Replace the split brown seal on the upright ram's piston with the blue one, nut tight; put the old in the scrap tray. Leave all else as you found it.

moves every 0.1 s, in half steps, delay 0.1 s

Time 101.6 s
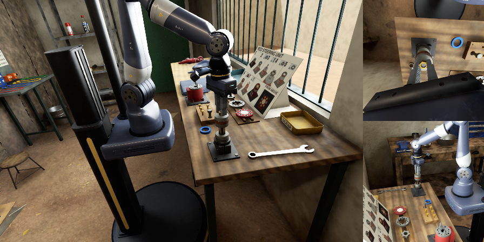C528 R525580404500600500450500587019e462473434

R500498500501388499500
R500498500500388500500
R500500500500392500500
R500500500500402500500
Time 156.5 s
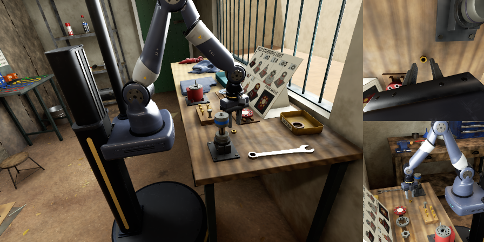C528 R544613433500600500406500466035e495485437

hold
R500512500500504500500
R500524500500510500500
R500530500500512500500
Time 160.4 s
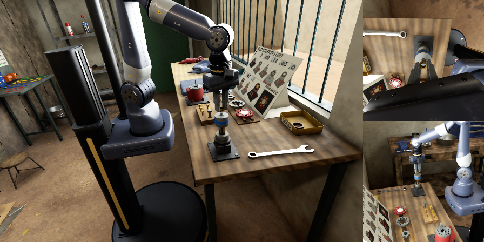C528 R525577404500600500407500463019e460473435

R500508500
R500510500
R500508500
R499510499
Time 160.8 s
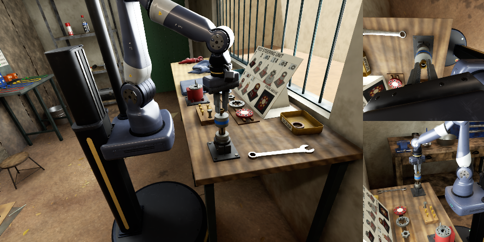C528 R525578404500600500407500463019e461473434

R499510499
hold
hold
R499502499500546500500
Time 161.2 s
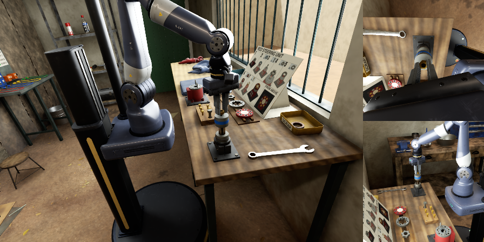C528 R525580404500600500407500463019e462473434

R499502499500592500500
R499502499500608500500
R499502499500612500500
R499502499499612501500
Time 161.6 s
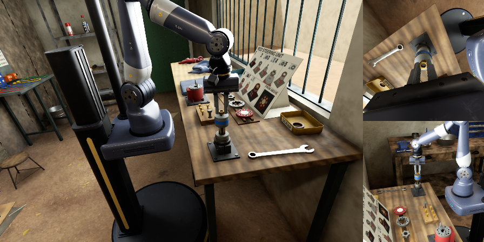C528 R525580404500600500403500526019e462473434

R499502499499612501500
R499504499500612500500
R499504499500610500500
R499504499499610501500
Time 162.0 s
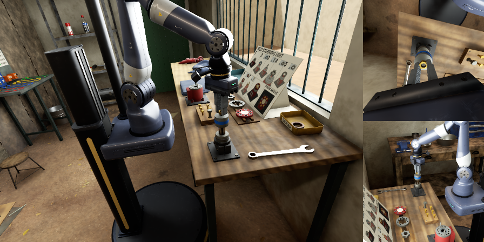C528 R525580404500600500464500593019e462473434

R499504499499612501500
R499504499500614500500
R499502499500612500500
R499502499500610500500
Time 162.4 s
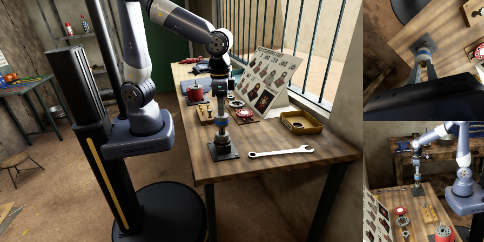C528 R525580404500600500536500593019e462473434

R499502499500612500500
R499502499500612500500
R499502499500612500500
R499504499500610500500
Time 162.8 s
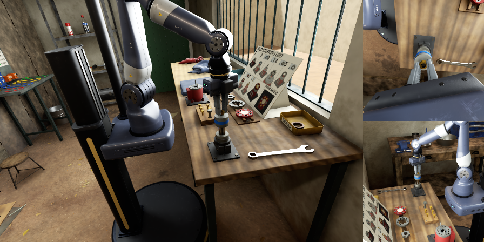C528 R525580404500600500593500536019e462473434

R499504499500612500500
R499504499500610500500
R499504499500610500500
R499504499500612500500
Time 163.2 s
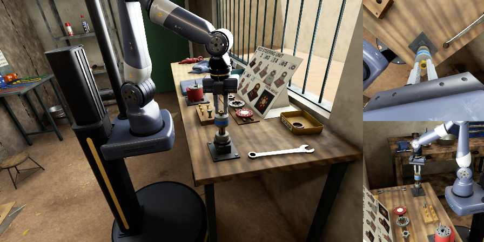C528 R525580404501600500583499445019e462473434

R499504499500610500500
R499502499501610501500
R499502499501604501500
R499502499500564500500
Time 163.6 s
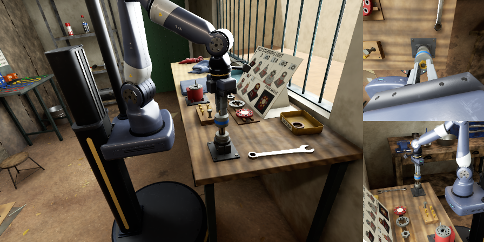C528 R525580404500600500516500401019e462473434

R499502499499522501500
hold
hold
R499502499500500500510
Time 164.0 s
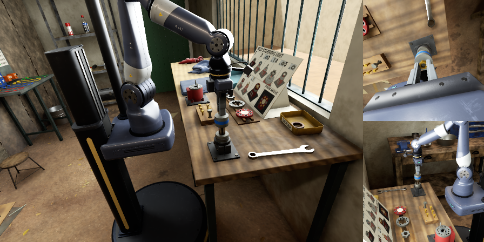C528 R525580404500600500507500400019e462473434

hold
hold
hold
R500500500500492500500
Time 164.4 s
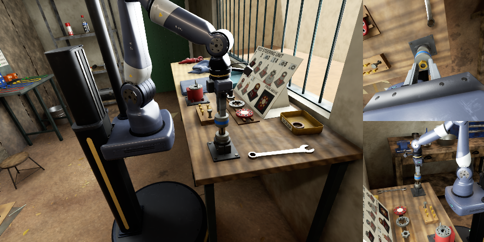C528 R525580404500600500506500400029e462473434

R500500500500464500500
R500500500500432500500
R500500500500410500500
R500498500500396500500
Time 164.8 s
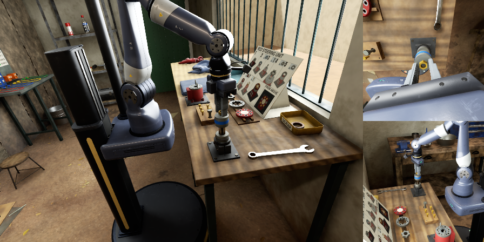C528 R525580404500600500541500409029e462473434

R499498499500390500500
R499500499500392500500
R500500500500390500500
R500500500501390501500
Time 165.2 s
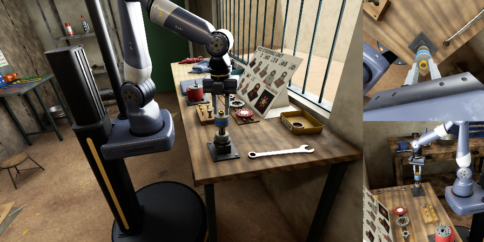C528 R525580404500600499595500468029e462473434

R500498500501390501500
R500498500501390499500
R500500500501390499500
R499500499500390500500
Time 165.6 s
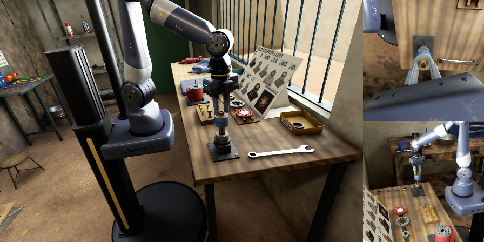C528 R525580404500600500587500550029e462473434

R499500499500390500500
R500498500500390500500
R500498500500390500500
R500500500500390500500
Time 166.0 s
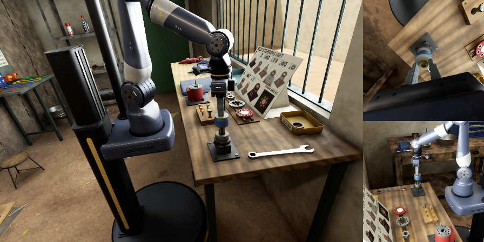C528 R525580404500600500521500598029e462473434

R499500501500392500500
R499500501500392500500
R499498499500390500500
R499498499500390500500
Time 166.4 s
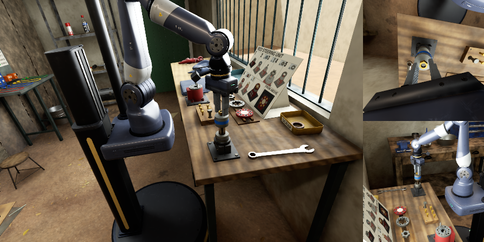C528 R525580404500600500441500581029e462473434

R500500500500392500500
R500500500500392500500
R500500500500390500500
R499498499500392500500
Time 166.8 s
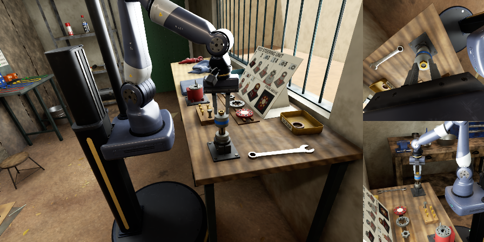C528 R525580404500600500400500500029e462473434

R499498499500404500500
R500500500500418500500
R500500500500452500500
R500500500500484500500
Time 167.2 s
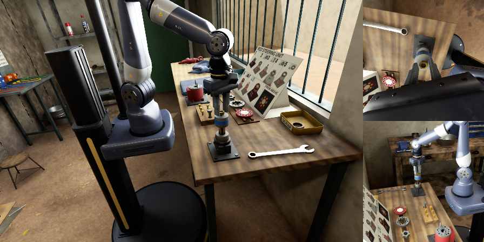C528 R525580404500600500417500445029e462473434

hold
R500500500500500500472
hold
hold
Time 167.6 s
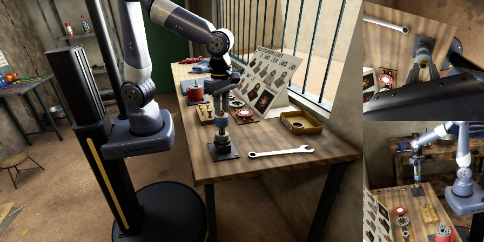C528 R525580404500600500417500444021e462473434

hold
hold
hold
R499498499500536500500
R499498499500572500500
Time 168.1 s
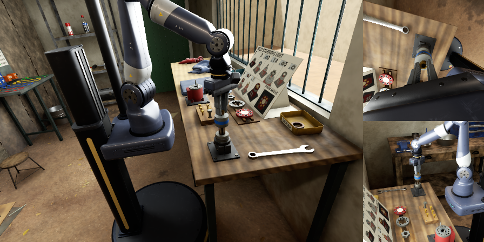C528 R525580404500600500415500447019e462473434

R499500499500592500500
R500500500500604500500
R500500500500610500500
R500498500500610500500
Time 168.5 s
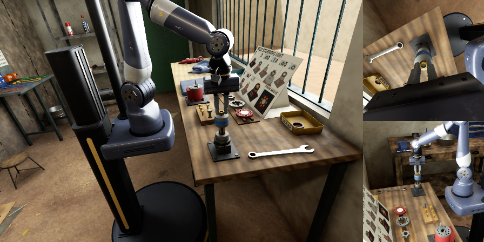C528 R525580404500600500401500516019e462473434

R500498500500610500500
R500498500500610500500
R500500500500610500500
R500500500500612500500
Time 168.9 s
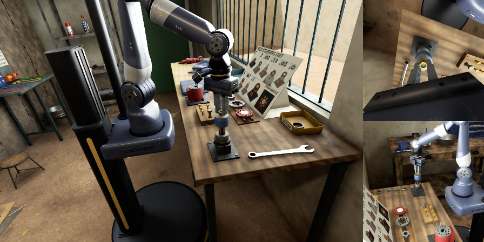C528 R525580404500600500446500584019e462473434

R500500500500610500500
R501500499500610500500
R501500499500610500500
R501500499499610501500
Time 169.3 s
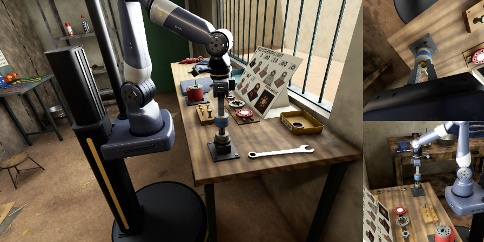C528 R525580404500600500528500596019e462473434

R501500499499608501500
R500500497500608500500
R500500497499610499500
R500500497497610500500
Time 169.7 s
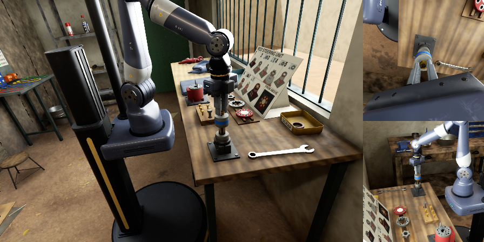C528 R525580404500600500590500544019e462473434

R500498497500610500500
R500498497500610500500
R500500497499610501500
R500500497499608501500
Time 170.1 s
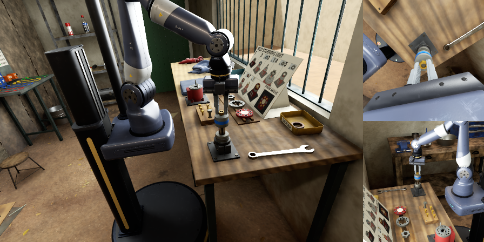C528 R525580404500600500593500462019e462473434

R499500499499608501500
R499500499499608501500
R499500499499598501500
R499500499500582500510
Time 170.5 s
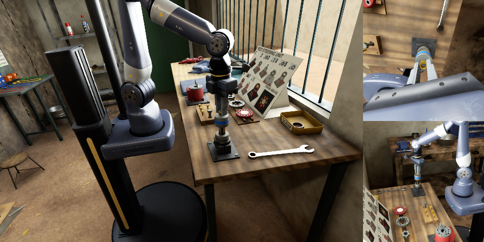C528 R525580404500600500537500407019e462473434

R499498499500550500500
hold
hold
hold
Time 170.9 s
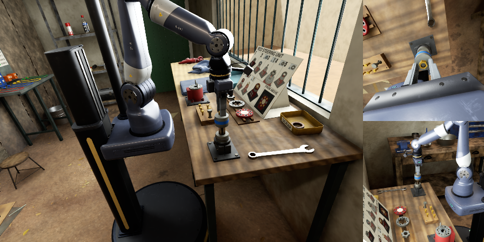C528 R525580404500600500507500400029e462473434

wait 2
R499500499500466500500
R499500499500428500500
R500500500500406500500
R500500500500396500500
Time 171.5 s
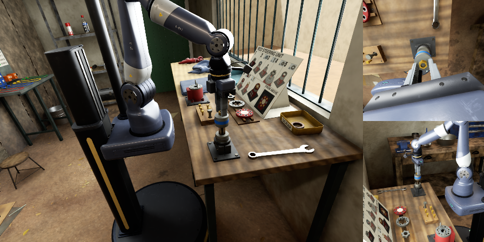C528 R525580404500600500533500406029e462473434

R500500500500394500500
R500500500500392500500
R500500500501390499500
R499500499501388499500
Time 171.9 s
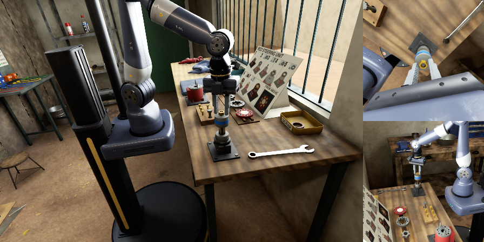C528 R525580404500600500591500458029e462473434

R499500499500390500500
R499498501500392500500
R500498500500392500500
R500500500500392500500
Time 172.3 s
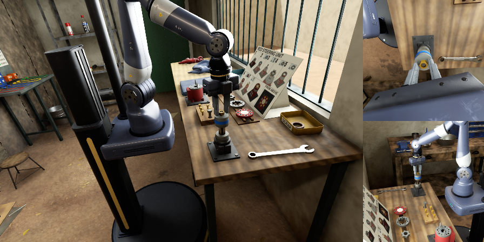C528 R525580404500600500591500541029e462473434

R500500500500388500500
R500500500500390500500
R499500499500390500500
R499500499500390500500
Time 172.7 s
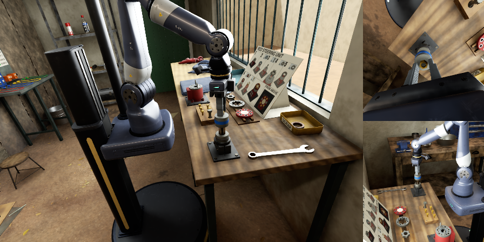C528 R525580404500600500532500595029e462473434

R500500500500390500500
R500498500500390500500
R500498500500390500500
R500500500500390500500
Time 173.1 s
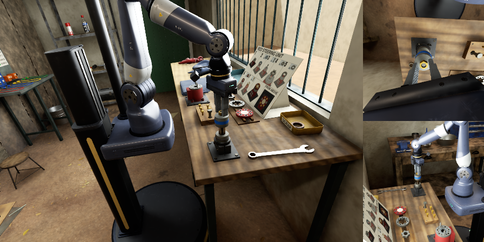C528 R525580404500600500451500587029e462473434

R500500500500388500500
R499500499500388500500
R497500500500388500500
R499500501500392500500
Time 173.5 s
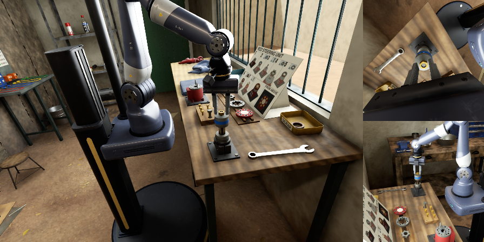C528 R525580404500600500401500510029e462473434

R500498500500404500500
R500500500500418500500
R499500499500450500500
hold
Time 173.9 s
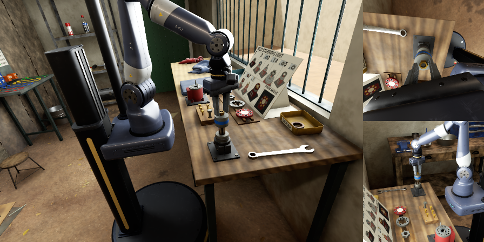C528 R525580404500600500413500450029e462473434

hold
R500500500500500500472
hold
hold
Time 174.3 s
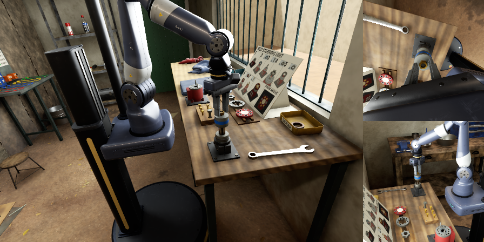C528 R525580404500600500417500444025e462473434

hold
hold
hold
R499498499500536500500
R499500499500572500500
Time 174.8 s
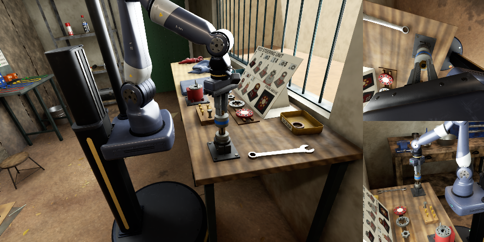C528 R525580404500600500417500444019e462473434

R499500499500594500500
R500500500500606500500
R500500500500608500500
R500500500500608500500
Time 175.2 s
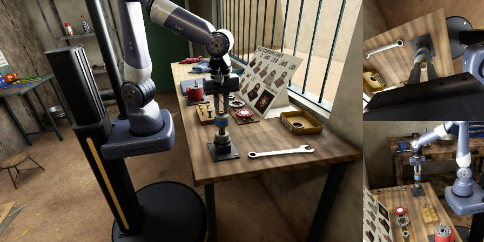C528 R525580404500600500400500507019e462473434

R500500500500608500500
R500500500500608500500
R500500500500610500500
R500500500500610500500
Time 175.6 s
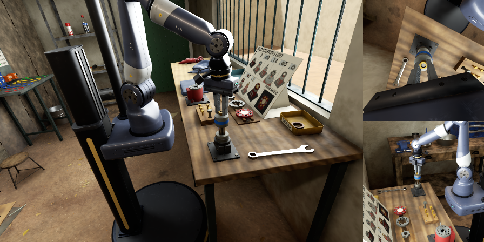C528 R525580404500600500438500578019e462473434

R500500500500610500500
R500500500500610500500
R500500500500610500500
R500500497500610500500
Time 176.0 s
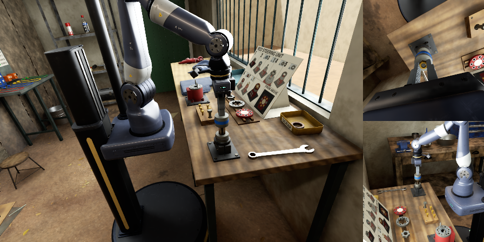C528 R525580404500600500516500599019e462473434

R500500497500610500500
R500500497500610500500
R500500497500610500500
R500500497500610500500
